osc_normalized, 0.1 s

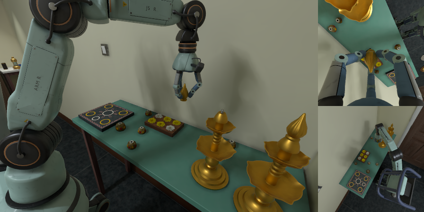R 384 -277 291, 0 0 -100, -40 92 0, 27, tips 0 -22 146, 18 11 146, -18 11 146. Base. Camera -84 -514 489, 72 55 -44, 61 -80 0

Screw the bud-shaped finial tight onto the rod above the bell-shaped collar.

[-0.026, -0.141, 0.042, 0.000, 0.000, 0.000, 0.83, 0.000, 0.000, 0.000, 0.000, 0.000, 0.000, 0.000, 0.000, 0.000, 0.000, 0.000, 0.000]
